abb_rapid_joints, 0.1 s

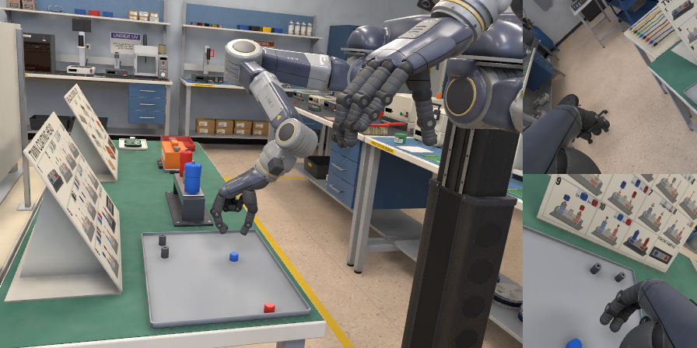R joints 13 90 -119 108 49 -86 131, 423 -63 933, 0 -1 -100, 91 -41 0, 28, tips 15 25 125, 23 69 126, 6 68 125, -10 40 66, -21 39 60. L joints 94 88 -46 112 94 -96 18, 361 381 1226, 0 0 -100, -100 0 0, 96, tips 15 12 123, 21 -106 124, 4 -106 125, -13 -107 122, -28 -104 102. Torso joints 644. Base. Camera 664 867 1314, -29 -92 -26, -96 28 8
T_ROB_R: MoveAbsJ [12.8,89.9,-118.8,108.4,49.3,-85.8,131.0], vmax, fine, tool0;
T_ROB_R: g_MoveTo 28.2;
T_ROB_R: Set_thumb [15.2,25.4,124.5];
T_ROB_R: Set_index [23.3,68.8,125.8];
T_ROB_R: Set_middle [6.3,68.4,125.3];
T_ROB_R: Set_ring [-10.0,40.2,66.1];
T_ROB_R: Set_little [-21.3,39.3,59.6];
T_ROB_L: MoveAbsJ [94.3,88.4,-45.8,112.4,94.0,-96.4,18.0], vmax, fine, tool0;
T_ROB_L: g_MoveTo 96.0;
T_ROB_L: Set_thumb [15.1,12.0,123.1];
T_ROB_L: Set_index [21.1,-105.7,124.2];
T_ROB_L: Set_middle [4.0,-106.2,125.3];
T_ROB_L: Set_ring [-12.5,-106.9,121.5];
T_ROB_L: Set_little [-28.1,-104.4,102.2];
Set_torso [644.4];
Set_base [0.0,0.0,0.0];

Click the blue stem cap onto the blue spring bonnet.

T_ROB_R: MoveAbsJ [10.6,87.4,-121.4,106.4,45.7,-83.2,130.2], vmax, fine, tool0;
T_ROB_R: g_MoveTo 28.3;
T_ROB_R: Set_thumb [15.3,25.1,124.6];
T_ROB_R: Set_index [24.1,68.6,126.0];
T_ROB_R: Set_middle [6.2,68.4,125.5];
T_ROB_R: Set_little [-21.1,39.3,59.8];
T_ROB_L: MoveAbsJ [94.2,88.4,-45.7,112.4,94.1,-96.4,18.1], vmax, fine, tool0;
